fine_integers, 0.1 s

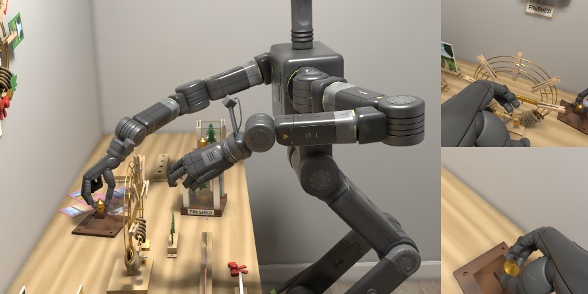R 610 149 73, -3 22 -98, 98 21 2, 17, tips 19 30 124, 26 62 125, 6 61 123, -10 43 56, -22 42 51. L 360 419 248, 35 -62 -70, -87 -50 0, 49, tips 15 -15 124, 24 -79 125, 6 -79 125, -10 -40 66, -22 -39 59. Base. Camera 351 1711 752, -5 -95 -32, -100 6 -2
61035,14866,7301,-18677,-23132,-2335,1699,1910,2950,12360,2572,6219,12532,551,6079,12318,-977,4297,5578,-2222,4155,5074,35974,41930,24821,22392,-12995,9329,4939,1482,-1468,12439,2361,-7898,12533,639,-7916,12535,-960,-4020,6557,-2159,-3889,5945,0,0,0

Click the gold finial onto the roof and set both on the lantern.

60927,15189,7400,-18631,-23122,-2252,199,1810,5750,11260,2160,4651,11977,551,4878,11917,-985,4311,5563,-2197,4156,5067,36046,41989,24832,22393,-12989,9323,4976,1488,-1444,12439,2357,-7890,12536,636,-7924,12532,-963,-4035,6518,-2128,-3883,5924,12,10,3
